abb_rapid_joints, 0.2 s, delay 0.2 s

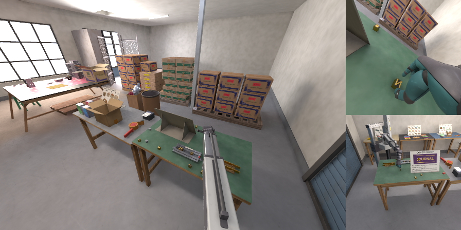R joints 27 87 176 -20 -55 34, 711 -378 45, 0 0 -100, 58 -81 0, 19, tips 15 21 122, 15 74 123, 7 36 86, -8 31 78, -18 32 70. Torso joints 582. Base. Camera 41 146 786, 83 -23 -51, -27 -96 0
MoveAbsJ [26.9,86.8,176.1,-19.9,-54.6,34.3], vmax, fine, tool0;
g_MoveTo 19.2;
Set_thumb [15.5,21.1,122.1];
Set_index [15.3,74.4,123.0];
Set_middle [6.6,36.2,86.4];
Set_ring [-8.3,31.2,77.9];
Set_little [-18.2,32.1,70.1];
Set_torso [581.9];
Set_base [0.0,0.0,0.0];

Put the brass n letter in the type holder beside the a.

MoveAbsJ [26.9,85.0,177.3,-20.3,-52.9,35.0], vmax, fine, tool0;
g_MoveTo 19.7;
Set_thumb [15.5,21.0,122.1];
Set_index [15.2,74.5,123.0];
Set_middle [6.6,36.1,86.4];
Set_ring [-8.3,31.1,77.6];
Set_little [-17.7,32.5,70.3];
Set_base [0.1,0.2,0.0];
